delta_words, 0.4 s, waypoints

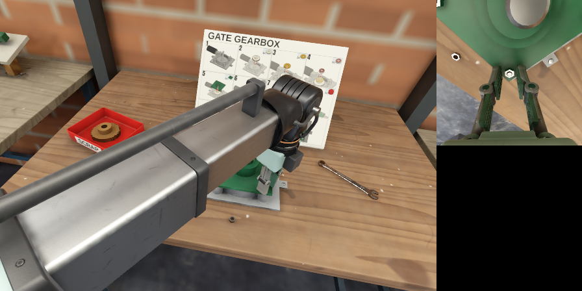R 144 447 362, 0 100 0, 74 0 68, 21. Base. Camera 512, 4 68 74, 100 -6 0

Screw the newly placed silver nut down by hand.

R right 0 ccw 58 close 21 B500500500
